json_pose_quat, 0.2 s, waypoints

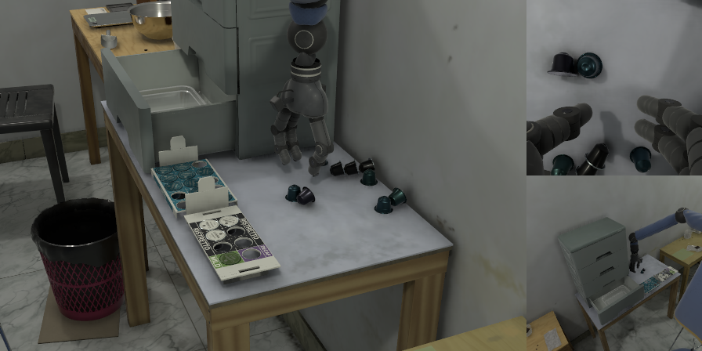R 847 -173 41, -1 0 -100, -21 98 0, 50, tips 0 -37 177, 15 35 178, -15 35 178. Base. Camera 224 -1342 695, 37 81 -46, 91 -42 0
{"arm": {"position": [0.847, -0.173, 0.041], "rotation": [0.006, 0.107, -0.994, -0.002], "gripper": 0.050, "thumb": [0.000, -0.037, 0.177], "index": [0.015, 0.035, 0.178], "middle": [-0.015, 0.035, 0.178]}, "base": [0.000, 0.000, 0.000]}

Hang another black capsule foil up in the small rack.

{"arm": {"position": [0.895, -0.173, 0.040], "rotation": [0.000, 0.045, -0.999, 0.001], "middle": [-0.015, 0.036, 0.178]}}
